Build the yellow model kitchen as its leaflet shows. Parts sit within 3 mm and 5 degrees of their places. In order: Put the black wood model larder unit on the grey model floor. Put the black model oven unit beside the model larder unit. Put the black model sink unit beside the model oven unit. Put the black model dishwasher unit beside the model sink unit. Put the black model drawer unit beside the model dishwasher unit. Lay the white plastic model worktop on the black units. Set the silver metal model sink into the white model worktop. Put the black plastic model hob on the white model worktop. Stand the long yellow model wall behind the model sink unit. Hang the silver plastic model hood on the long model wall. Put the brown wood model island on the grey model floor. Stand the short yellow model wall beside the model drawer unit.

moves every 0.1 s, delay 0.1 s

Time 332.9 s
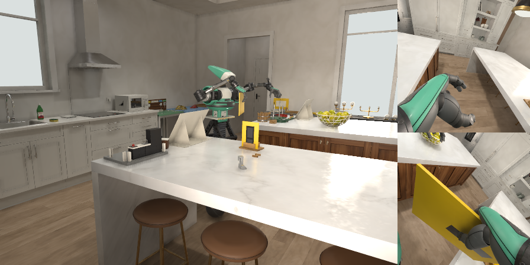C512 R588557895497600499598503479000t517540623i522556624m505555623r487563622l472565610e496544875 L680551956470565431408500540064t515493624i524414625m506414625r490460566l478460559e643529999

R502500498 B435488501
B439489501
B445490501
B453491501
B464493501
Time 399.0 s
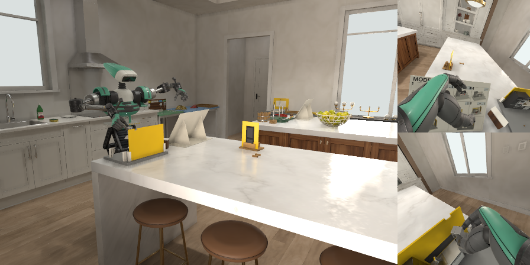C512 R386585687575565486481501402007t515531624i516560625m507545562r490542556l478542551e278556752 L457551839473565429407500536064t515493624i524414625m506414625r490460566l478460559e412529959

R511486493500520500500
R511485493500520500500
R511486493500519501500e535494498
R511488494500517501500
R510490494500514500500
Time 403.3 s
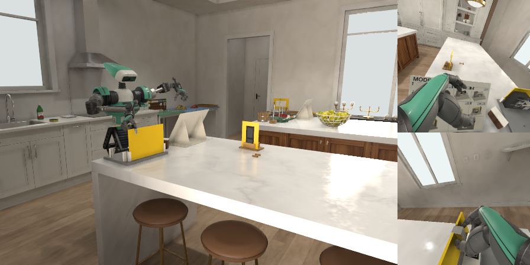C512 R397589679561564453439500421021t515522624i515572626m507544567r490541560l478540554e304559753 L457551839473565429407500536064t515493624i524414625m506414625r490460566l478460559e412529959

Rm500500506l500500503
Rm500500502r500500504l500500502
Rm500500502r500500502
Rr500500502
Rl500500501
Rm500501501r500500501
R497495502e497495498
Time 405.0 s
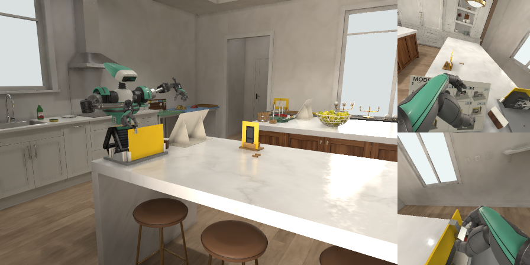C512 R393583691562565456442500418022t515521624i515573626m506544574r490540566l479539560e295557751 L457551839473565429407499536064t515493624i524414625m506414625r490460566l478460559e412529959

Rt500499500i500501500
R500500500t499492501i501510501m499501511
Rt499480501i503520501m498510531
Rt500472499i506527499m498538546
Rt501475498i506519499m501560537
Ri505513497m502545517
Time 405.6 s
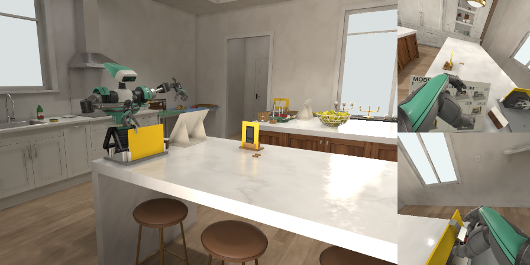C512 R393583691562565456442500418069t515498625i520598626m504566617r490540566l479539560e295557751 L457551839473565429407499536064t515493624i524414625m506414625r490460566l478460559e412529959

Rm502526502
Rm501510500
Ri501504499m500506500
hold
hold
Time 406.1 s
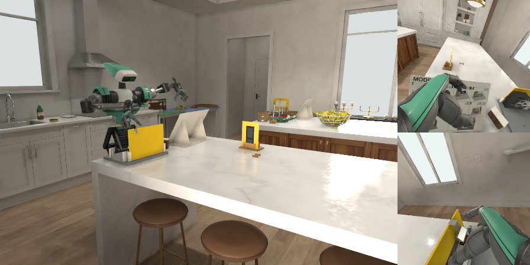C512 R393583691562565456442500418096t516488623i523603625m506606625r490540566l479539560e295557751 L457551839473565429407499536064t515493624i524414625m506414625r490460566l478460559e412529959

R503504512500498501500t499508501i500497500m500497500
R506509524501495501500t499513501i500491501m500491500
R509515536501493501500t500513501i500489500m500488500e495503500
R510517542501493501500t500506500m500488500e496503500
R511518547501492501500t500503500i500499499m500495500
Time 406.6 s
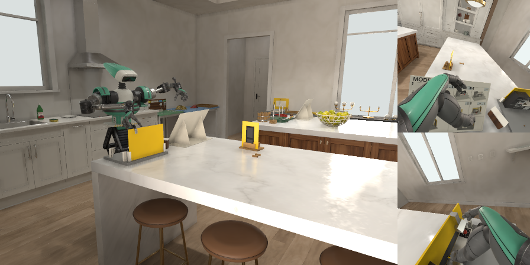C512 R396588704564566462449500414077t515502624i524592625m506594625r490540566l479539560e294558751 L457551839473565429407499536064t515493624i524414625m506414625r490460566l478460559e412529959

R512519548501492502500t500503500i500501500m500499500
R512519548501492502500t500501500i500498500m500498500
R513520548501491502500i500497500
R513519548501491501500e507507502
R512520548501491501500e509505502
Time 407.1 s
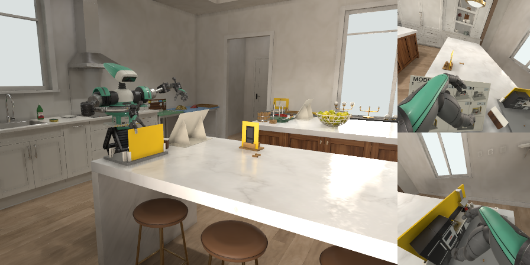C512 R401597727567569472461500408073t515503624i524591625m506591625r490540566l479539560e296563752 L457551839473565429407500536064t515493624i524414625m506414625r490460566l478460559e412529959

R512518548501492501500
R512520548501492502500
R513519548501491502500
R512519547501491502500
R511517543501492501500e517509506
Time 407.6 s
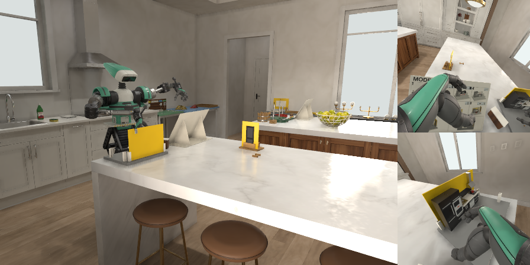C512 R407607752569571483475501403073t515503624i524591625m506590625r490540566l479539560e303569755 L457551839473565429407499536064t515493624i524414625m506414625r490460566l478460559e412529959

R509515537500494501500e516506505
R507511529500495501500
R506509523500496501500
R503505513
hold
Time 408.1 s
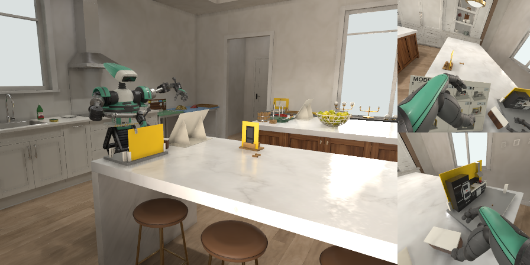C512 R411613768569572489484501401073t515503624i524591625m506590625r490540566l479539560e309572757 L457551839473565429407499536064t515493624i524414625m506414625r490460566l478460559e412529959

hold
hold
hold
hold
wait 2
R509510499
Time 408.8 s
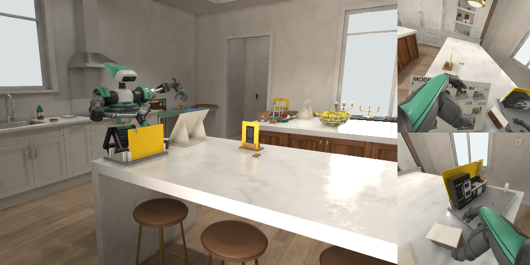C512 R411613769569572489484501401073t515503624i524591625m506590625r490540566l479539560e309572757 L457551839473565429407499536064t515493624i524414625m506414625r490460566l478460559e412529959

R518519497
R521523498
R519519498
R515515498500499500500e512503506
R511511498
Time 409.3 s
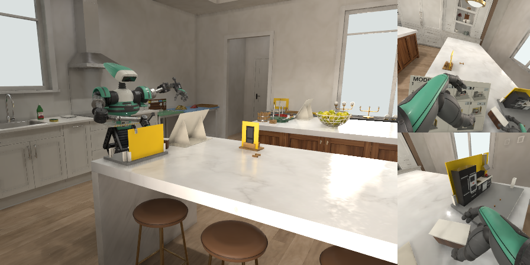C512 R420623767569572490485501401073t515503624i524591625m506590625r490540566l479539560e316576761 L457551839473565429407499536064t515493624i524414625m506414625r490460566l478460559e412529959

R505506499
hold
R500500500
hold
Rt500503500i500497500m500497500
Rt500505500i500495500m500495500
Rt500505500i500495500m500495500
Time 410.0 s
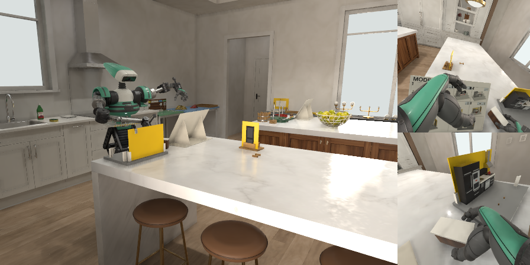C512 R422624767569572490485501401067t515506624i524588625m506588625r490540566l479539560e317576762 L457551839473565429407499536064t515493624i524414625m506414625r490460566l478460559e412529959

Rt500505500i500495500m500495500
Rt500505500i500495500m500495500
Rt500505500i500495500m500495500
Rt500504500i500495500m500495500
Rt500504500i500495500m500495500
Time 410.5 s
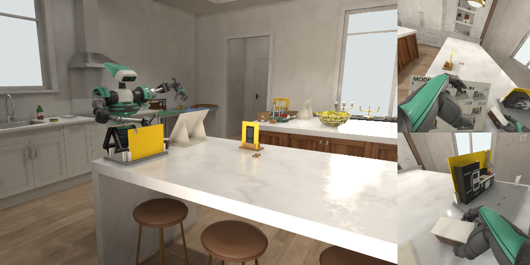C512 R422624767569572490485501401052t515513624i524580625m506580625r490540566l479539560e317576762 L457551839473565429407499536064t515493624i524414625m506414625r490460566l478460559e412529959

Rt500504500i500495500m500495500
Rt500504500i500495500m500495500
Rt500504500i500495500m500495500
Rt500504500i500495500m500495500
Rt500501500i500499500m500499500
Rt500508499i500497499m500497499r500500499l500500499
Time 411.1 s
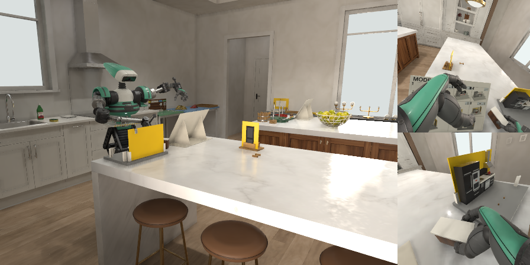C512 R422624767569572490485501401042t515517624i524573625m506573626r490540566l479539559e317576762 L457551839473565429407500536064t515493624i524414625m506414625r490460566l478460559e412529959

Rt501516497i499494498m500494497r500500497l500500497
Rt501521496i499491498m500491497l501500497
Rr500500497
Rt501520496i499489499m500489498r500500497l501501497
Ri499489498m500489497
Rr500500497l500500498
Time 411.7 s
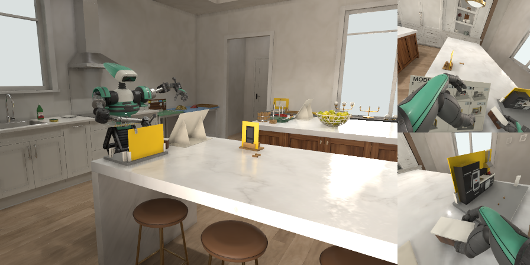C512 R422624767569572490485501401039t515519624i523572625m506572625r490540560l479540554e317576762 L457551839473565429407500536064t515493624i524414625m506414625r490460566l478460559e412529959

Rr500500497l500500498
R500497500
R500486500
R499471498t502520496i499490498r499501498l500501499
R494459493500497500500e488479487
R488455486500493500500
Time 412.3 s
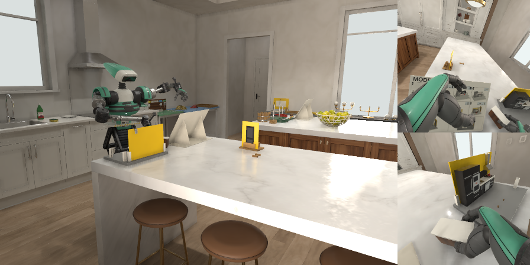C512 R421615766569572491486501401039t515518624i523572625m506572625r490541557l479541552e316572759 L457551839473565429407499536064t515493624i524414625m506414625r490460566l478460559e412529959

R481465477500488500500r500501499l500501499
R477480470501483500500
R474492467501481500500
R475496468500480499500r500502499e445484493
R475499469500480499500e450484497
